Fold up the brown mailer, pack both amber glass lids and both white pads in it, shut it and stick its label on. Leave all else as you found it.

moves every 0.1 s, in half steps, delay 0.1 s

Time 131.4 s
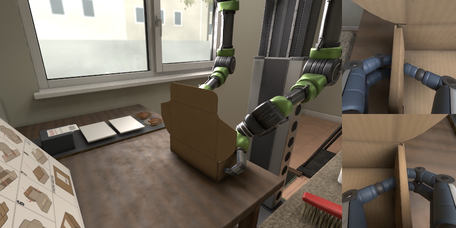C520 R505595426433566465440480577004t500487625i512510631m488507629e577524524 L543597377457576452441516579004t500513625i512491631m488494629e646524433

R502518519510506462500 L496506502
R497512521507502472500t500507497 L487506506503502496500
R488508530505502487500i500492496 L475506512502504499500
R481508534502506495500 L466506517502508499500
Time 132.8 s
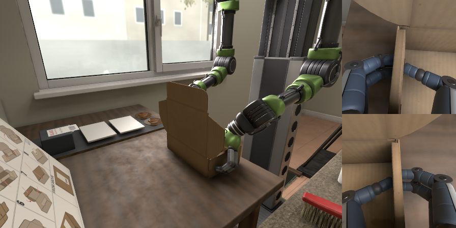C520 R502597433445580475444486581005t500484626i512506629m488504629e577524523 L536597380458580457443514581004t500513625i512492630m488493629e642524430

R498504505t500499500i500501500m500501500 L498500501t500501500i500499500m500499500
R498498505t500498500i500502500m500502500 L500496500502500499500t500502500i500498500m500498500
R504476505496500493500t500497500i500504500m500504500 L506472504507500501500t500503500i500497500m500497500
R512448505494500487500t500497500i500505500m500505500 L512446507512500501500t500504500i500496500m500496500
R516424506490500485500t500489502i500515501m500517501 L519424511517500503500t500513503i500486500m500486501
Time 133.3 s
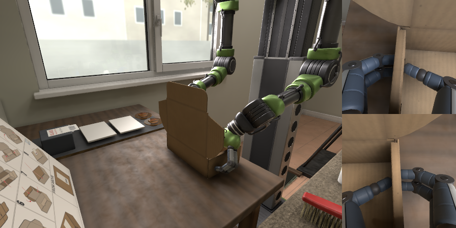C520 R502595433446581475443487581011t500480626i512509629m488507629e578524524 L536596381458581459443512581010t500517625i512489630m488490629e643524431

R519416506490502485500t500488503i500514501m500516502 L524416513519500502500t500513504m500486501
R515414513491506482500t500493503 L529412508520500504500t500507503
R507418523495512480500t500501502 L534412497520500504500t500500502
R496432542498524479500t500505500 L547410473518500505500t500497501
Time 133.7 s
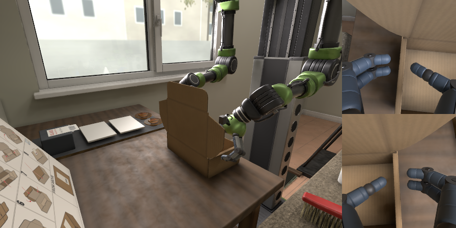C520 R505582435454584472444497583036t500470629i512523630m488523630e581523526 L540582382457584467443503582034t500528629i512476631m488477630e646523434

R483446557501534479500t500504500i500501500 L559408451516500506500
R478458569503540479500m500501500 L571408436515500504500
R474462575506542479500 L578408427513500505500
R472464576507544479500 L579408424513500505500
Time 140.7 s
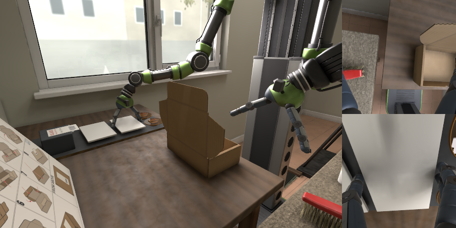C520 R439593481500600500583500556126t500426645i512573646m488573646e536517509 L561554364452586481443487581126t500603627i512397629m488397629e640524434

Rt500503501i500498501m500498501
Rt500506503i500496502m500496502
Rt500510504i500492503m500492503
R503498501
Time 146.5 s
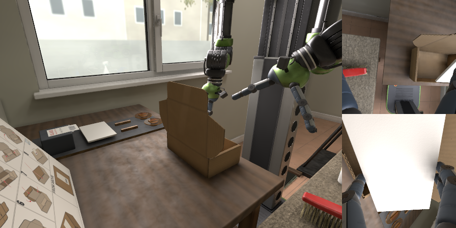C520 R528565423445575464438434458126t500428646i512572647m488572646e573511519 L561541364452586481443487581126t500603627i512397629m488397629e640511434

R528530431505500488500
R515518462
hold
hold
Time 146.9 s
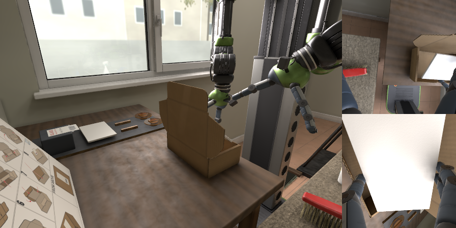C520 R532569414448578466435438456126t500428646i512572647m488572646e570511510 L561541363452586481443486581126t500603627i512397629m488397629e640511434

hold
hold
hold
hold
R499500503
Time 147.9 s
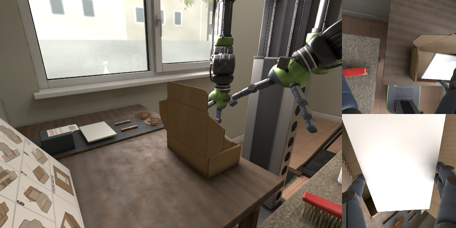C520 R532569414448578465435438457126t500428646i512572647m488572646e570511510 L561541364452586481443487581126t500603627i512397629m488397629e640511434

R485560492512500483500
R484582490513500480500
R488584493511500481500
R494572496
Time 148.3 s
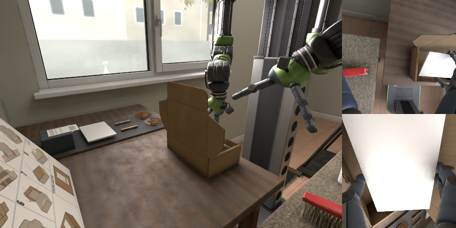C520 R529581413456585471430447453126t500428646i512572647m488572646e567510502 L561541363452586481443487581126t500603627i512397629m488397629e640511434

R497554499504500494500
R499532503
hold
hold
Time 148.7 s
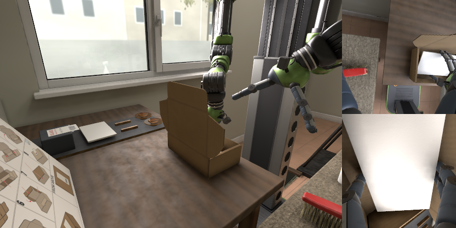C520 R529587412458586472428450452126t500428646i512572647m488572646e566509499 L561541364452586481443487581126t500603627i512397629m488397629e640511434

hold
hold
hold
R501498502500500500500
hold
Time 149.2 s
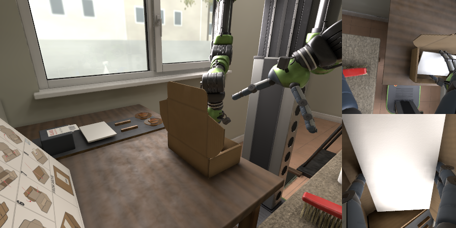C520 R529587412459587472428450452126t500428646i512572647m488572646e566509499 L561541363452586481443487581126t500603627i512397629m488397629e640511434

hold
hold
Rt500508502i500493502m500493502
Rt500503501i500497501m500497501
Rt500499500i500501500m500501500
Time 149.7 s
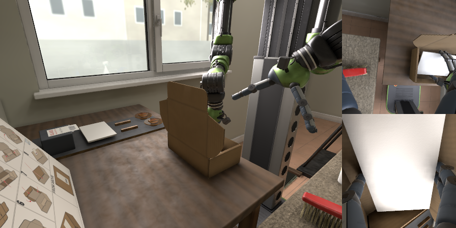C520 R529587412459587472428451452126t500428646i512572647m488572647e566509499 L561541363452586481443487581126t500603627i512397629m488397629e640511434

Rt500499501i500503500m500503500
Rt500499500i500503499
hold
Rt500499500m500502499
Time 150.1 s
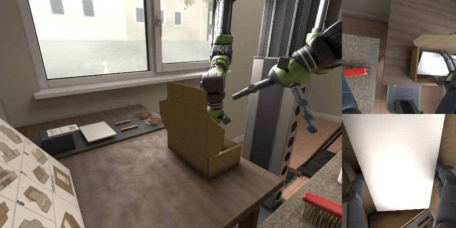C520 R529587412459587472428450452126t500426646i512574647m488573647e566509499 L561541364452586481443487581126t500603627i512397629m488397629e640511434

Ri500502500
Rt500499500i500502500
R502490504499500503500
R505478506497500504500i500501499
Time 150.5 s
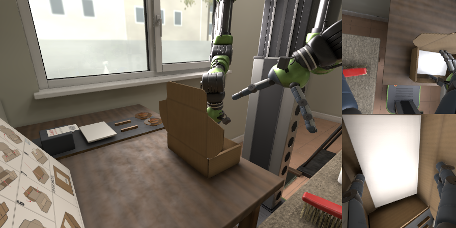C520 R529587412459587472428450452126t500425646i512575647m488575646e566509499 L561541364452586481443487581126t500603627i512397629m488397629e640511434

R511452508496500506500
R515428513495500507500i500500499
R518406514495500507500i500499500
R519398515495500507500
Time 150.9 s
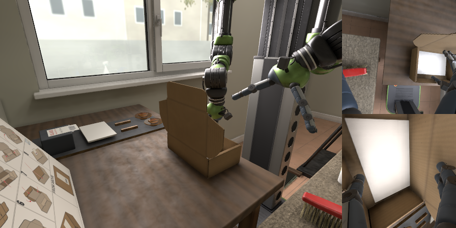C520 R530579413456585471430447453126t500425646i512575646m488575646e568510504 L561541363452586481443486581126t500603627i512397629m488397629e640511434

R514418511496500506500
R508452507i500501500
hold
Rt500499499
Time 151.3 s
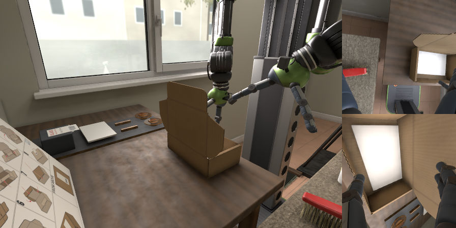C520 R532567415454583469431444454126t500425646i512575646m488575646e569511507 L561541364452586481443487581126t500603627i512397629m488397629e640511434

R501496502
Ri500499500
R502498504498502501500t500503501i500497501m500498501
R491498522496512495500t500511501i500489501m500489501
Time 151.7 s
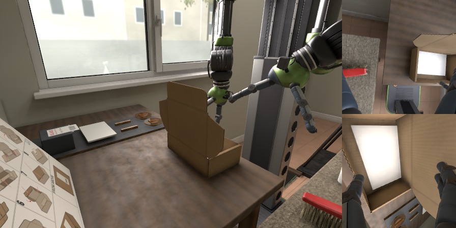C520 R532567415453583469431444454126t500424645i512575646m488575646e569511507 L561541363452586481443487581126t500603627i512397629m488397629e640511434

R477498544491524486500t500513501i500487501m500488501
R465496566488534479500t500511500i500488500m500489500
R460496577486540476500t500510499i500490499m500490499
R456498584486542476500t500510499i500490499m500490499
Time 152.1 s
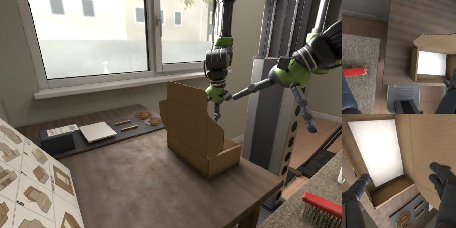C520 R529567422456585471422448466106t500438646i512560647m488561647e571511514 L561541363452586481443486581126t500603627i512397629m488397629e640511434

R453498587489544477500t500511500i500489500m500489500
R451500591489544477500t500512500i500488500m500488500
R448502594489544478500t500512500i500487500m500488500
R445506598489546478500t500511500i500488500m500488500
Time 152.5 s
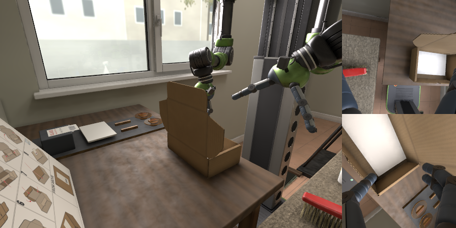C520 R521567435461589475410458489078t500452646i512546647m488547647e575511521 L561541364452586481443486581126t500603627i512397629m488397629e640511434

R444508599490546480500t500512500i500488500m500488500
R443508601490546480500t500512500i500488500m500488500
R441508602490546480500t500512500i500488500m500488500
R441508602492546479500t500503500i500498500m500498500
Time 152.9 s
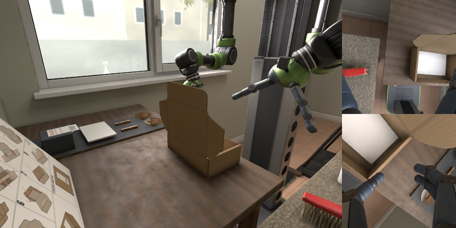C520 R512568451466592479406469515049t500467646i512532647m488533647e579511523 L561541364452586481443486581126t500603627i512397629m488397629e640511434

R439510599493546481500t500502500i500499500m500499500
R435514594494548483500t500502500i500499500m500499500
R429516588497548484500t500506498i500495499m500495499
R424522582499548485500t500503500i500497500m500495500
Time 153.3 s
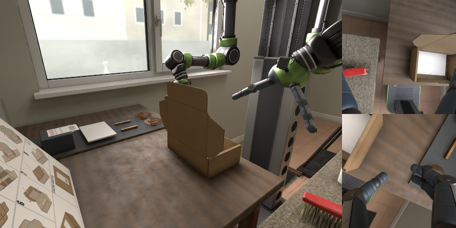C520 R501570467472594483410481540041t500471646i512528647m488530647e579511520 L561541364452586481443487581126t500603627i512397629m488397629e640511434

R418524573502548486500t500503500i500498500m500498500
R414528566505550487500t500499501
R412530561506550486500m500499500
R411530559507550488500t500499500
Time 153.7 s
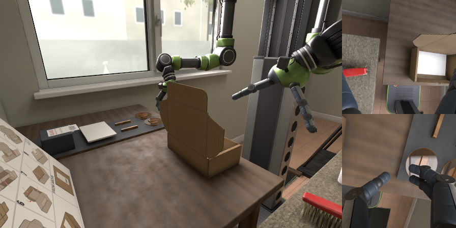C520 R488574478477597490423488562035t500474646i512526646m488526646e569511516 L561541364452586481443487581126t500603627i512397629m488397629e640511434

R413530558507548488500
R432522544506538490500
R460512528
hold
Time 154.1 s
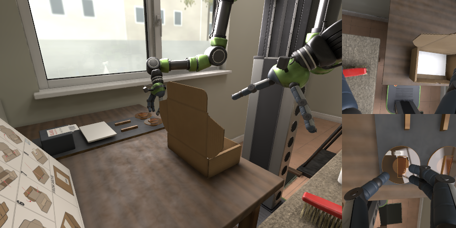C520 R475579487482598499440490579035t500473645i512526646m488526646e558510515 L561541364452586481443487581126t500603627i512397629m488397629e640511434

hold
hold
hold
R504518498499500494500
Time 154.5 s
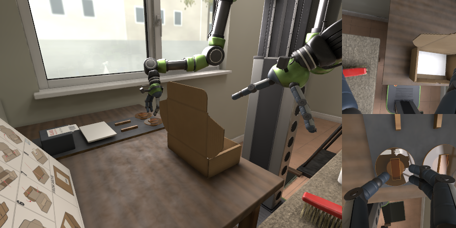C520 R474579488483599500441490580035t500473645i512526646m488525646e558510515 L561541364452586481443487581126t500603627i512397629m488397629e640511434

R505536496500500487500
R505546496499500480500
R505546497500500478500
R502538499499500480500
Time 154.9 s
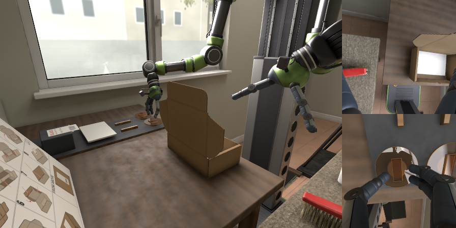C520 R475585487490599500441494580035t500473645i512526646m488525646e552509514 L561541364452586481443487581126t500603627i512397629m488397629e640511434

R503532501500500482500
R503520501
R503510501
hold
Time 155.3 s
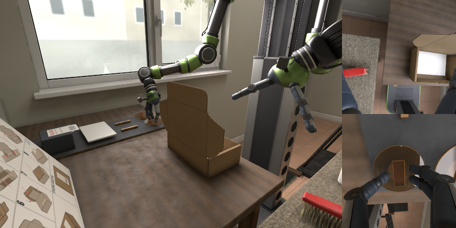C520 R475590487499600500441500580035t500474645i512526646m488525646e546508513 L561541364452586481443487581126t500603627i512397629m488397629e640511434

hold
hold
Rt500503500i500496500m500496500
Rt500504500
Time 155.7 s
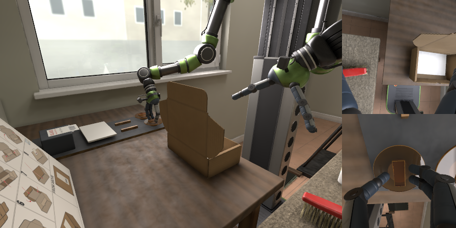C520 R475590487500600500441500580034t500474645i512525646m488525646e546507513 L561541364452586481443487581126t500603627i512397629m488397629e640511434

Ri500496500m500496500
Rt500504500i500496500m500496500
Rt500504500i500496500m500496500
Rt500504500i500496500m500496500
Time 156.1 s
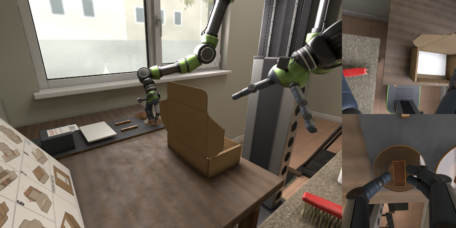C520 R475590487500600500441500580025t500478645i512520646m488520646e546507513 L561541364452586481443487581126t500603627i512397629m488397629e640511434

Rt500504500i500496500m500496500
Rt500504500i500501500m500496500
Rt500504500m500501500
Rt500502499i500498499m500498499
Rt500507497i500492498m500493498
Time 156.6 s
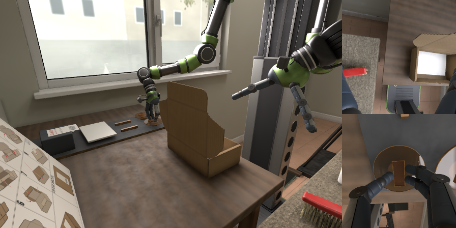C520 R475590487500600500441500580020t500482645i512519646m488518646e546507513 L561541364452586481443487581126t500603627i512397629m488397629e640511434

Rt500511495i500488496m500488496
Rt500512495i500488496m500488496
hold
Ri500490497
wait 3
R504476500
R511450495498500501500
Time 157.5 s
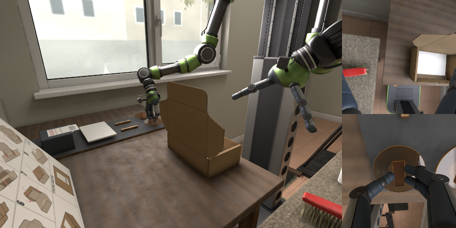C520 R475590487500600500441500580017t500483644i512517646m488517646e546508513 L561541364452586481443487581126t500603627i512397629m488397629e640511434

R528432475495502504500
R553432454494504510500
R579442435491504513500
R593452421489504514500
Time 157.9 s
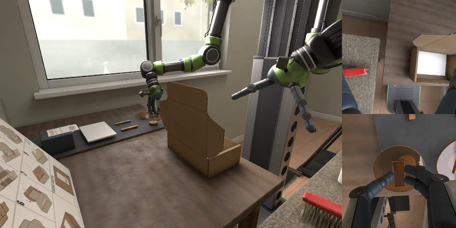C520 R481580481495600497442499581017t500483644i512517646m488517646e557510514 L561541364452586481443487581126t500603627i512397629m488397629e640511434

R598458414489504514500
R598464408489504514500
R593472403492504511500
R589478399
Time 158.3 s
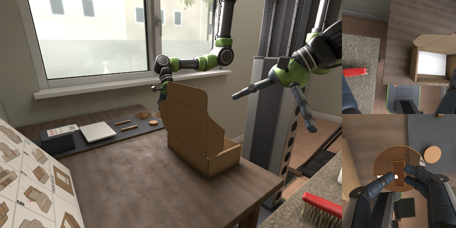C520 R496574466487599493444499583017t500483644i512517646m488517646e573511517 L561541364452586481443487581126t500603627i512397629m488397629e640511434

R583486393
R580492390
R576496387497500499500
R575498385498500496500
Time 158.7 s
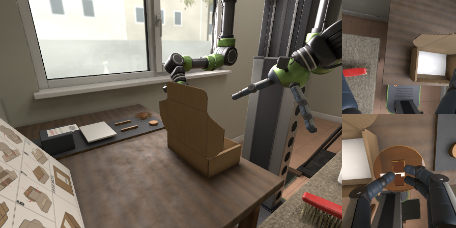C520 R509572449486599492444499583017t500483644i512517646m488517646e576511520 L561541364452586481443487581126t500603627i512397629m488397629e640511434

R575500384500500496500
R575498384500500496500
R575498384500500496500
R575498384500500496500
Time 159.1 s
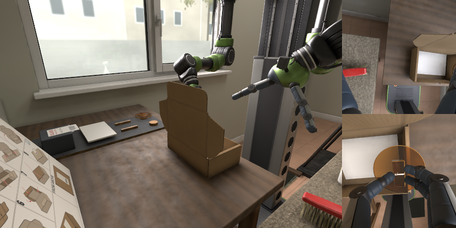C520 R521572431488599493444499583017t500483644i512517646m488517646e572511516 L561541364452586481443487581126t500603627i512397629m488397629e640511434

R575498384
R572500383500500496500
R567508387504500494500
R558516396505500491500
